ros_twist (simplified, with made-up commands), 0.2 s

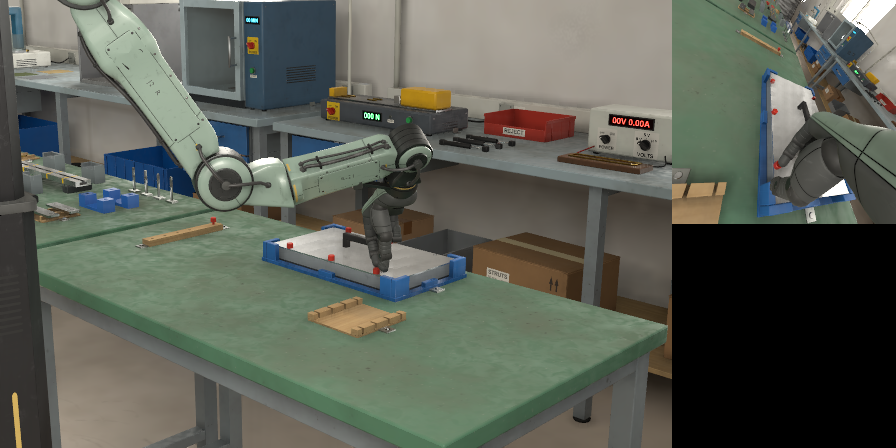R 609 -90 70, -3 -9 -100, 32 94 -9, 9, tips 19 35 149, 21 73 149, 8 53 90, -13 49 79. Base. Camera -479 -1552 624, 54 80 -26, 83 -56 0

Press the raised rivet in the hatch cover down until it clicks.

twist: {linear: {x: 0.000, y: 0.000, z: 0.000}, angular: {x: 0.00, y: 0.00, z: 0.00}}
gripper: {position: 0.013}
thumb: {thumb_x: 0.000, thumb_y: 0.000, thumb_z: 0.000}
index: {index_x: -0.004, index_y: 0.015, index_z: 0.005}
middle: {middle_x: 0.000, middle_y: 0.000, middle_z: 0.000}
ring: {ring_x: 0.000, ring_y: 0.000, ring_z: 0.000}
cmd_vel: {linear: {x: 0.000, y: 0.000}, angular: {z: 0.00}}
